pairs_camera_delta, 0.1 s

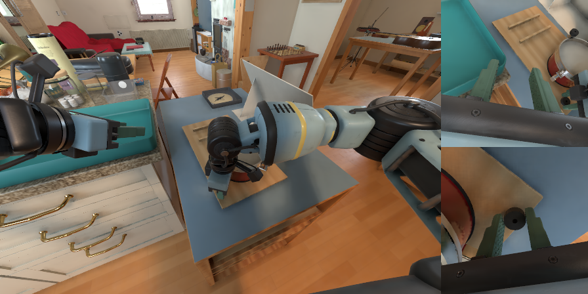R 6 132 458, 0 72 69, -26 67 -70, 30. L -206 -41 337, 26 -12 96, 95 22 -23, 43. Base. Head -8 44. Camera 453, 0 -72 -69

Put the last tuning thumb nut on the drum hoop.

R: position x=+0 y=+0 z=+0 grip=-30 | L: position x=+0 y=+0 z=+0 rotation rx=-0.1 ry=-0.1 rz=-0.1 | base forward=+0 left=+0 turn_left=+0.0
